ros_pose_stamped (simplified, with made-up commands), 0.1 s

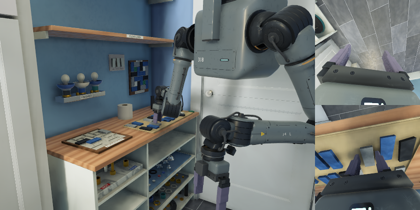R -3 -644 37, 8 -13 -99, 85 52 0, 45. L 268 218 55, 9 5 -99, 2 100 5, 94. Base. Camera 677 685 465, -45 -87 -21, -89 46 0
right_pose: {position: {x: -0.0034, y: -0.6442, z: 0.0367}, orientation: {x: 0.487, y: 0.870, z: -0.038, w: 0.065}}
right_gripper: {position: 0.0448}
left_pose: {position: {x: 0.2676, y: 0.2182, z: 0.0554}, orientation: {x: 0.011, y: 0.999, z: 0.024, w: 0.044}}
left_gripper: {position: 0.0940}
base: {forward: 0.0000, left: 0.0000, turn_left: 0.000}

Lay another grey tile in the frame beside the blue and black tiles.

right_pose: {position: {x: -0.0029, y: -0.6433, z: 0.0267}, orientation: {x: 0.490, y: 0.868, z: -0.038, w: 0.066}}
left_pose: {position: {x: 0.2675, y: 0.2184, z: 0.0554}, orientation: {x: 0.011, y: 0.999, z: 0.024, w: 0.044}}
base: {forward: 0.0002, left: 0.0001, turn_left: 0.000}
